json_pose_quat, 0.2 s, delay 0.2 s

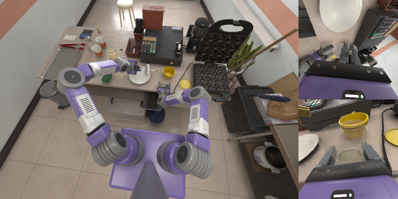R 604 -51 38, 95 -1 -31, -1 -100 0, 80. L 610 164 191, 53 -37 -77, 83 4 56, 7. Camera 30 8 927, 41 5 -91, 13 -99 0
{"right": {"position": [0.604, -0.051, 0.038], "rotation": [0.002, 0.809, -0.004, 0.588], "gripper": 0.080}, "left": {"position": [0.610, 0.164, 0.191], "rotation": [0.334, 0.691, 0.637, 0.075], "gripper": 0.007}}

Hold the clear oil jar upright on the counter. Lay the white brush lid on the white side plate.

{"right": {"position": [0.604, -0.051, 0.037], "gripper": 0.070}, "left": {"position": [0.615, 0.225, 0.116], "rotation": [0.345, 0.491, 0.796, -0.081], "gripper": 0.000}}
